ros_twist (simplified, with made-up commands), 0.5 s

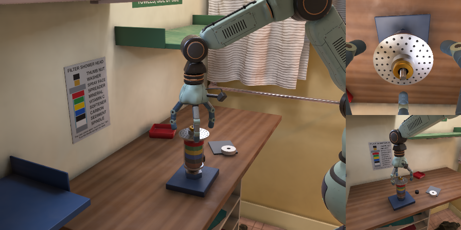R 431 261 190, -1 0 -100, 47 88 -1, 118, tips 0 -67 146, 58 33 146, -58 34 147. Base. Camera 8 1182 599, 45 -83 -34, -88 -47 -1

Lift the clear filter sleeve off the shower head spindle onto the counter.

twist: {linear: {x: -0.001, y: 0.000, z: -0.085}, angular: {x: 0.00, y: 0.00, z: 0.00}}
gripper: {position: 0.081}
thumb: {thumb_x: 0.000, thumb_y: 0.022, thumb_z: 0.001}
index: {index_x: -0.031, index_y: -0.019, index_z: 0.001}
middle: {middle_x: 0.030, middle_y: -0.018, middle_z: 0.001}
cmd_vel: {linear: {x: 0.000, y: 0.000}, angular: {z: 0.000}}
